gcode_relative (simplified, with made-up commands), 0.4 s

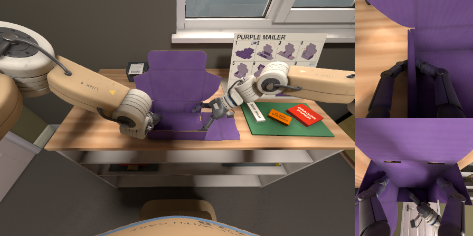R 459 -78 32, 2 67 -74, -100 3 0, 105, tips 0 -63 146, 0 59 147. L 502 111 20, 74 -2 -67, -3 -100 -1, 4, tips 0 9 146, 0 -11 147. Base. Head 0 50. Camera 111 -1 472, 64 0 -77, 0 -100 0

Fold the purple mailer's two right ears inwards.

T1 G91 G1 X0.0 Y-1.5 Z0.0 A0.0 B0.0 C0.0 S66.4
T1 M100 (thumb) 0.0 15.7 0.0
T1 M100 (index) 0.0 -21.7 1.4
T2 G91 G1 X0.0 Y0.0 Z0.0 A0.0 B0.0 C0.0 S0.0
